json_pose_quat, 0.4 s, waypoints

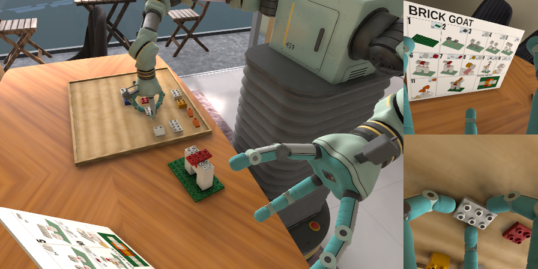R 484 -273 750, 0 -1 -100, -10 -99 1, 43, tips 0 -29 133, 26 15 133, -25 15 133. L 539 398 1049, 92 -2 -39, 30 -57 76, 142, tips 0 82 147, 71 -41 147, -71 -41 147. Base. Camera 718 524 1345, -38 -66 -65, -88 47 4
{"right": {"position": [0.484, -0.273, 0.750], "rotation": [0.003, 0.999, -0.051, -0.002], "gripper": 0.043, "thumb": [0.000, -0.029, 0.133], "index": [0.026, 0.015, 0.133], "middle": [-0.025, 0.015, 0.133]}, "left": {"position": [0.539, 0.398, 1.049], "rotation": [0.265, 0.741, 0.380, 0.487], "gripper": 0.142, "thumb": [0.000, 0.082, 0.147], "index": [0.071, -0.041, 0.147], "middle": [-0.071, -0.041, 0.147]}, "base": [0.000, 0.000, 0.000]}

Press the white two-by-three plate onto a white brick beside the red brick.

{"right": {"gripper": 0.030, "thumb": [0.000, -0.025, 0.132], "index": [0.022, 0.013, 0.132], "middle": [-0.021, 0.012, 0.132]}}
